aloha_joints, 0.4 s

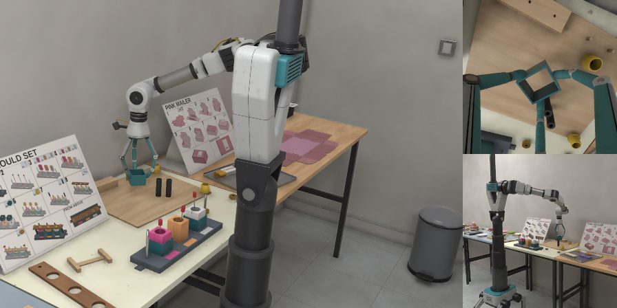R joints 74 51 -104 64 -88 62 -58, 575 -384 890, 1 0 -100, -31 -95 0, 53, tips 0 -33 198, 26 16 198, -30 19 199. Torso joints 541. Base. Camera -387 1265 1705, 32 -88 -35, -92 -38 9
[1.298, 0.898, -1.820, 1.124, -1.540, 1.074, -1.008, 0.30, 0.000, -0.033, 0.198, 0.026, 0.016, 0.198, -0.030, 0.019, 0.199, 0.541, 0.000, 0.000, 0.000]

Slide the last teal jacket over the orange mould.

[1.386, 1.068, -1.852, 1.587, -1.678, 1.133, -0.915, 0.22, 0.000, -0.004, 0.190, -0.010, -0.005, 0.184, 0.009, -0.010, 0.182, 0.540, 0.000, 0.000, 0.000]
